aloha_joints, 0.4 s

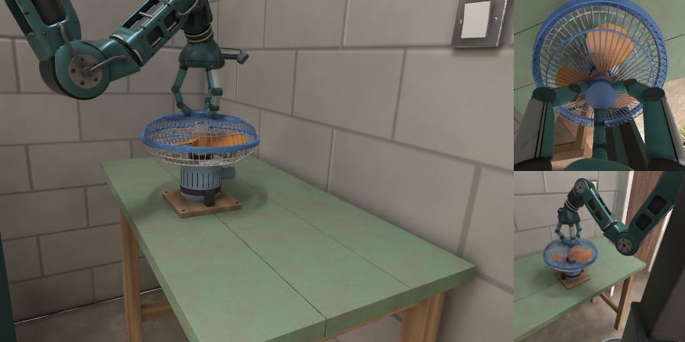R joints -57 16 115 17 -95 160, 274 357 227, 0 -1 -100, -10 -99 1, 44, tips 0 -29 151, 28 16 152, -26 15 151. Torso joints 812. Base. Camera 588 -458 336, -21 94 -28, 97 23 5
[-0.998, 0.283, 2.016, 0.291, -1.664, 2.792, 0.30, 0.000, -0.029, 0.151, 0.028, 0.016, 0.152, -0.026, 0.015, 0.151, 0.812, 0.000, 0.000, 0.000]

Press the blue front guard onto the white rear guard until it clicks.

[-1.000, 0.275, 2.013, 0.288, -1.657, 2.790, 0.20, 0.000, 0.001, 0.136, -0.011, -0.005, 0.127, 0.013, -0.005, 0.127, 0.811, 0.000, 0.000, 0.001]
